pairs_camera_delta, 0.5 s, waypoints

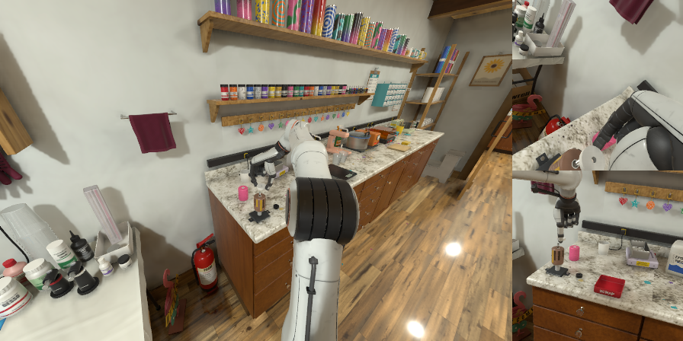R 27 67 793, 0 90 44, -86 -22 45, 21, tips 21 38 176, 22 98 178, 9 63 92, -14 59 83, -31 58 75. Base. Camera 599, 0 -89 -45

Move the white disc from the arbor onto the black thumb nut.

position x=+54 y=+38 z=+62 rotation rx=-0.2 ry=+0.1 rz=+0.0 grip=-15 thumb thumb_x=+1 thumb_y=+9 thumb_z=-2 index index_x=+1 index_y=-8 index_z=-2 middle middle_x=+0 middle_y=+0 middle_z=-4 ring ring_x=-1 ring_y=+3 ring_z=-3 little little_x=+0 little_y=+1 little_z=-2 | base forward=+0 left=+0 turn_left=+0.0
